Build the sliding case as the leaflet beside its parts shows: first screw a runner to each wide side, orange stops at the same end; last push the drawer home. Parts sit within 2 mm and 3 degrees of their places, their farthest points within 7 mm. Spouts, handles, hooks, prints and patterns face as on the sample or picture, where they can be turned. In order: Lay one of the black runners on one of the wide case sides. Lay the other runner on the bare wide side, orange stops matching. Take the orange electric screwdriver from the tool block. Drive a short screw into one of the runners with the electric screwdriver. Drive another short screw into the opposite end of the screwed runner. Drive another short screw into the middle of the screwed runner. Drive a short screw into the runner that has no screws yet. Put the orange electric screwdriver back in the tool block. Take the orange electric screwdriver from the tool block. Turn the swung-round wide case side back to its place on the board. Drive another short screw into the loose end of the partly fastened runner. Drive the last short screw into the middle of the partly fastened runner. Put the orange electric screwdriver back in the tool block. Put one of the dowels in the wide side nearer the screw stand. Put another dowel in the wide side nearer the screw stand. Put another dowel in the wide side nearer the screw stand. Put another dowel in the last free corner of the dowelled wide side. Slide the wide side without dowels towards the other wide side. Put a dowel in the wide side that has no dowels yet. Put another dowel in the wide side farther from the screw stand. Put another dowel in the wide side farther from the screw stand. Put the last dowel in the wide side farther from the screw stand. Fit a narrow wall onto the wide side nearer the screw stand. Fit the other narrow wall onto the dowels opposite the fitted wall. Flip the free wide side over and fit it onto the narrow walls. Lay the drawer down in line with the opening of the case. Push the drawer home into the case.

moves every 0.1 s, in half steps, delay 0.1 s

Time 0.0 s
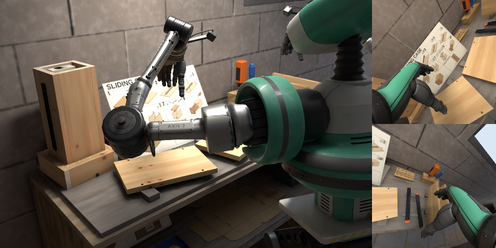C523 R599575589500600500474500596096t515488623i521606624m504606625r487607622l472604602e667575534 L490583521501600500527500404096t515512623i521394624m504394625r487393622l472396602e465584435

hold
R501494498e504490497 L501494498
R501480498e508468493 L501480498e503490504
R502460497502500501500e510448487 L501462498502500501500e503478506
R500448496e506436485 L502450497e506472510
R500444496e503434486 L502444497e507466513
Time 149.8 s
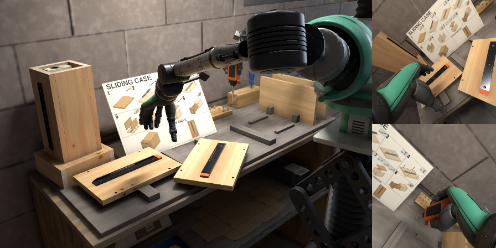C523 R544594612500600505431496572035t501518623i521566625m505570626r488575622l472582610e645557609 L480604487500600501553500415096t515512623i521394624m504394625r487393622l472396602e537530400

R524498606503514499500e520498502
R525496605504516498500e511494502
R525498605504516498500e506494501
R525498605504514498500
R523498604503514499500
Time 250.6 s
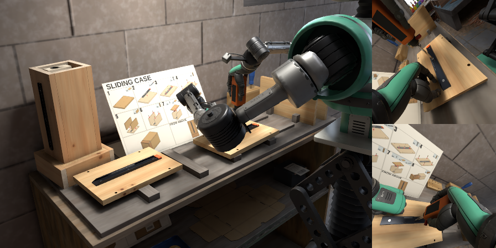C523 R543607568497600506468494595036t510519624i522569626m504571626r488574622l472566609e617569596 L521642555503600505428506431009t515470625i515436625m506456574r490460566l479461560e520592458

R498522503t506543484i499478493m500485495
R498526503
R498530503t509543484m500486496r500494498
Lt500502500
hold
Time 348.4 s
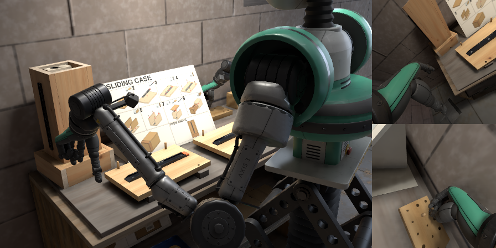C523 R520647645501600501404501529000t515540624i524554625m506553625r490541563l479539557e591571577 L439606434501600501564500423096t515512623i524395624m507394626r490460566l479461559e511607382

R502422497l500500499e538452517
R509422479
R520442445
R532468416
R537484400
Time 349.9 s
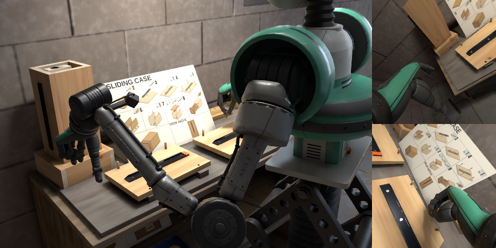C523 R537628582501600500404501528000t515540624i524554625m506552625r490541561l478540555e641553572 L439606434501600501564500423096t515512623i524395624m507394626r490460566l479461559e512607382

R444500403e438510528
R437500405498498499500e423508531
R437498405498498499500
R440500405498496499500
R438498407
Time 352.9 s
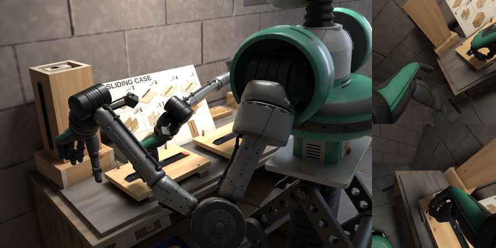C523 R469636476505600497402505518000t515540624i524554625m506552625r490541561l478540555e544575539 L439606434501600501564500423096t515512623i524395624m507394626r490460566l479461559e512607382

R506512502l500500499
R502510501m500498499
R500508500r500500499
R501506498
R500504500
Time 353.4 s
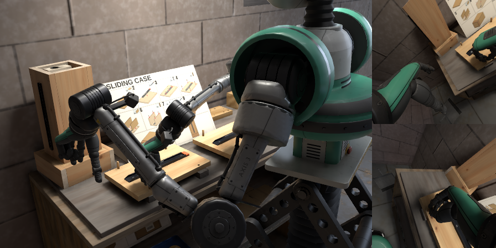C523 R470639476504600498402505517000t515541624i524554625m506552625r490541560l478540555e545576539 L439606434501600501564500423096t515512623i524395624m507394626r490460566l479461559e512607382

R500506500
hold
hold
R500502500
hold
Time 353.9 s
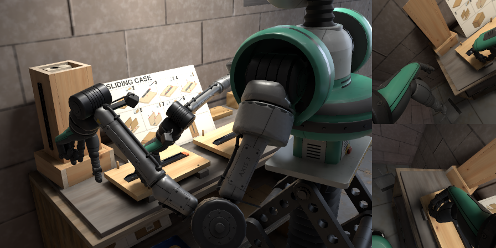C523 R470640476504600498402505517000t515541624i524554625m506552625r490541560l478540554e545577539 L439606434501600501564500423096t515512623i524395624m507394626r490460566l479461559e512607382

hold
hold
hold
Rt501503499m500499500l501500500
R500500500t500499500i500501500m500503500r500500502l501500502
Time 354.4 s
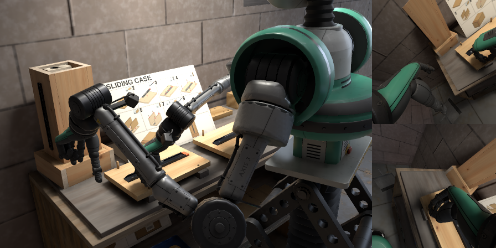C523 R470640476504600498402505517000t515541624i524554625m506552624r490541560l478540554e545577539 L439606434501600501564500423096t515512623i524395624m507394626r490460566l479461559e512607382

R502498501t500494500i500505500m500508501r500499505l500500503
R502496501t500493501i500507500m500509501l500500503
R499490502i500506500m500508501r500499503
R499482502t500497500m500503500r500500502l500500502
R500476500
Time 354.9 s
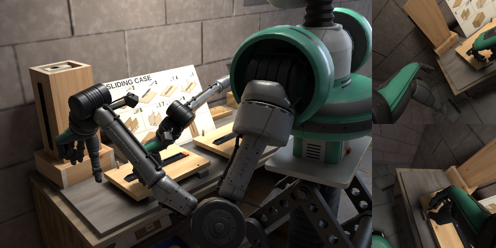C523 R470639476504600498402505517012t515534625i524561625m506561625r490540565l478540558e545577540 L439606434501600501564500423096t515512623i524395624m507394626r490460566l479461559e512607382

R502474501
R510474513i500499500l501499501
R519476530500502500500
R533484556500504500500e528488555
R545492578502508501500e544488570
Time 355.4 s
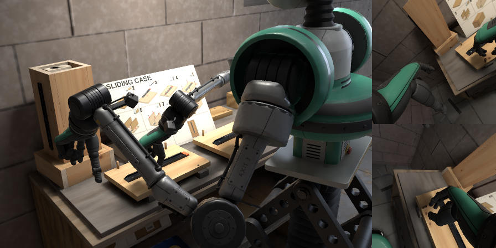C523 R472632480504600498402504518013t515533624i524561625m506561625r490540566l479539560e546575544 L439606434501600501564500423096t515512623i524395624m507394626r490460566l479461559e512607382

R554498593502508501500e558492578
R556498597500508500500e569492577
R558502598501508498500e575490573
R558500595501508498500e580486567
R559502597500508500500e585486561
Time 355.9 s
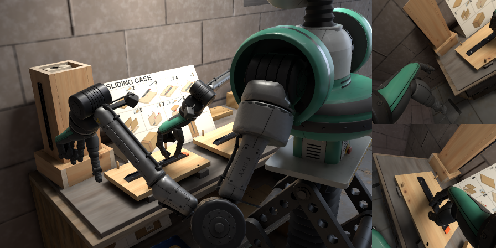C523 R487632504503600499403503525013t515533624i524560625m506561625r490540566l479539560e562572563 L439606434501600501564500423096t515512623i524395624m507394626r490460566l479461559e512607382

R556498597500508500500e589484554
R556500597500508500500e593482547
R558500595503508500500e593478540
R559500597503510500500
R558500595500510500500
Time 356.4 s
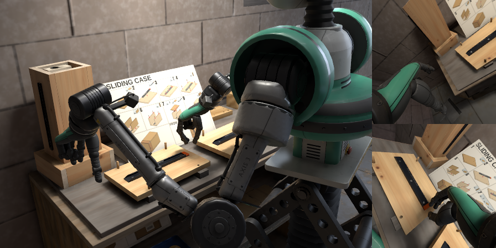C523 R502632530502600499405502532013t515533624i524560625m506561625r490540566l479539560e586567577 L439606434501600501564500423096t515512623i524395624m507394626r490460566l479461559e512607382

R558500595500508500500
R556500597500508500500
R556500597502508501500
R556500597503508500500
R558498595501508498500
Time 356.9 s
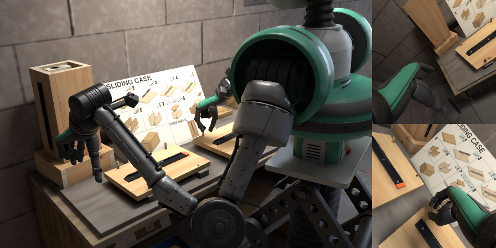C523 R517632555501600499408501540013t515533624i524560625m506561625r490540566l479539560e612562580 L439606434501600501564500423096t515512623i524395624m507394626r490460566l479461559e512607382

R558498595500510500500
R556500597502510501500
R555500599502508501500
R548500601500508500500
R535500605500508500500
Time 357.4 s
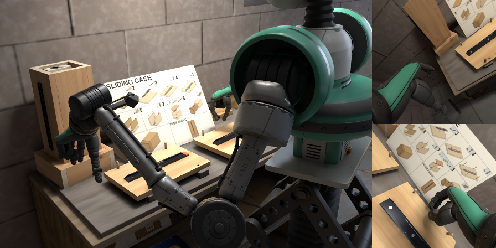C523 R531632578501600500411501546013t515533624i524560625m506561625r490540566l479539560e633556576 L439606434501600501564500423096t515512623i524395624m507394626r490460566l479461559e512607382

R513500607502506501500
R492500608502504501500
R477498608500504500500e462502516
R471498609500504500500e450502519
R471498609503504500500
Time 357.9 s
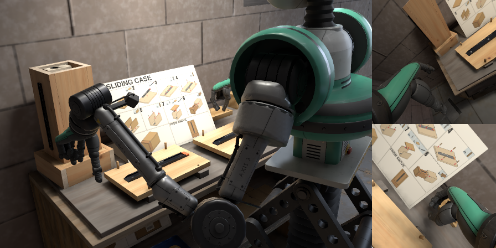C523 R533632606501600500414501550013t515533624i524560625m506561625r490540566l479539560e632556576 L439606434501600501564500423096t515512623i524395624m507394626r490460566l479461559e512607382

R472502608503504500500
R471502602502504501500
R473508593502504501500
R479522572
R486538547
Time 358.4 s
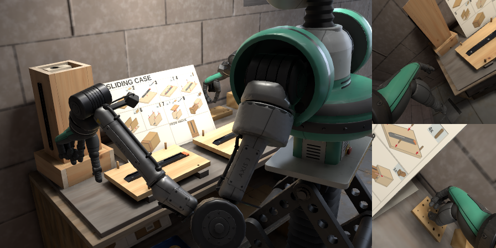C523 R526632633501600500415500553013t515533624i524560625m506561625r490540566l479539560e616558580 L439606434501600501564500423096t515512623i524395624m507394626r490460566l479461559e512607382

R493544522
R499540507
R503524500
R501510498
R500500497500502500500
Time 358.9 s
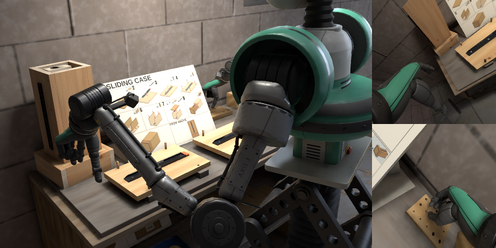C523 R524641640501600501416500554013t515533624i524560625m506561625r490540566l479539560e608563580 L439606434501600501564500423096t515512623i524395624m507394626r490460566l479461559e512607382

hold
R500500500
hold
hold
R501508498
R502518497
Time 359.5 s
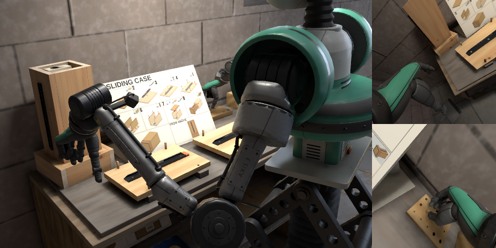C523 R524642639501600500416500554013t515533624i524560625m506561625r490540566l479539560e608563580 L439606434501600501564500423096t515512623i524395624m507394626r490460566l479461559e512607382

R502524497
R501520498
R500514500502500501500
R502508501
hold
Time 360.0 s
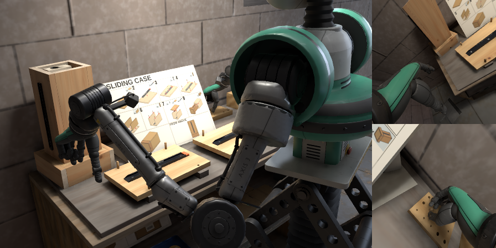C523 R524646639501600501416500554013t515533624i524560625m506561625r490540566l479539560e607565580 L439606434501600501564500423096t515512623i524395624m507394626r490460566l479461559e512607382

R500500500
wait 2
Rt500502500i500497500m500497500
Rt500504500i500495500m500495500
Ri500495500m500495500
Rt500504500i500494500m500495500
